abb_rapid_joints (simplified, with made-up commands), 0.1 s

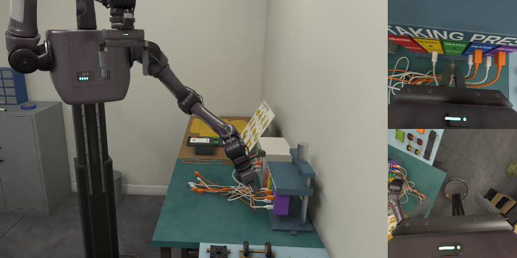R joints 162 -5 -136 92 -27 69 -162, 442 36 591, 0 0 -100, 0 -100 0, 110. L joints -4 41 -1 77 -26 -56 92, 459 544 85, 24 41 -88, 86 -51 0, 11. Torso joints 921. Base. Camera 1366 -211 706, -85 44 -29, 45 89 0
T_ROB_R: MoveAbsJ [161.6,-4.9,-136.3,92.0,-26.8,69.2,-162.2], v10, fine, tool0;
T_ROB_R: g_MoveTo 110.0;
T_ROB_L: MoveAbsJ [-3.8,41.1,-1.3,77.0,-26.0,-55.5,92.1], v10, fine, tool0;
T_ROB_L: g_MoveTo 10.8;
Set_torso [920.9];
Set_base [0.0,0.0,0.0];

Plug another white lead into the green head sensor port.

T_ROB_L: MoveAbsJ [-1.8,40.2,1.5,74.7,-30.5,-55.7,91.5], v150, fine, tool0;
T_ROB_L: g_MoveTo 0.0;
Set_base [0.1,-0.1,0.0];
